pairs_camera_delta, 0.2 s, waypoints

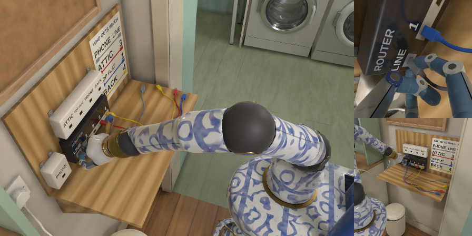R -284 107 939, -69 19 70, 57 74 36, 20, tips 0 28 100, 12 4 143, -13 4 143. Base. Camera 827, 0 -68 -73

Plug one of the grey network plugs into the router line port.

position x=-8 y=-3 z=+1 rotation rx=+0.0 ry=-0.1 rz=+0.0 grip=-14 thumb thumb_x=+0 thumb_y=+0 thumb_z=+0 index index_x=-18 index_y=-3 index_z=-10 middle middle_x=+19 middle_y=-3 middle_z=-10 | base forward=+0 left=+0 turn_left=+0.0
